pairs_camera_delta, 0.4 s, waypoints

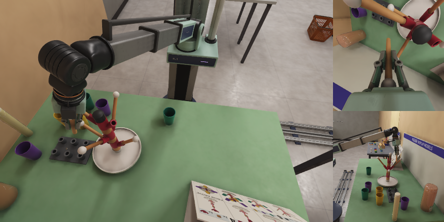R -287 39 506, -35 60 72, 91 3 42, 13. Base. Camera 815, 2 -58 -82

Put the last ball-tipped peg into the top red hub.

position x=+154 y=-24 z=-15 rotation rx=+4.3 ry=-12.6 rz=+6.3 grip=-13 | base forward=+0 left=+0 turn_left=+0.0
